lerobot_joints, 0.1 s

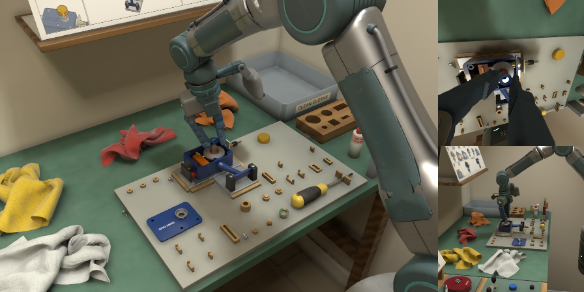R joints 5 38 87 -14 60 -150, 614 -99 107, -11 -20 -97, -44 -87 23, 22. Torso joints 113. Base. Camera 13 436 695, 59 -53 -60, -66 -75 0
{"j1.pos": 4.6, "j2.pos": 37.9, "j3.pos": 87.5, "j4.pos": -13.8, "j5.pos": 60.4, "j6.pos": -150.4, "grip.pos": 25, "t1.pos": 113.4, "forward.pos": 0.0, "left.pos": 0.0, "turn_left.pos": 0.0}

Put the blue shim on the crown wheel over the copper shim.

{"j1.pos": 4.7, "j2.pos": 37.7, "j3.pos": 88.1, "j4.pos": -13.7, "j5.pos": 59.3, "j6.pos": -150.3, "grip.pos": 23, "t1.pos": 113.4, "forward.pos": 0.0, "left.pos": 0.0, "turn_left.pos": 0.0}
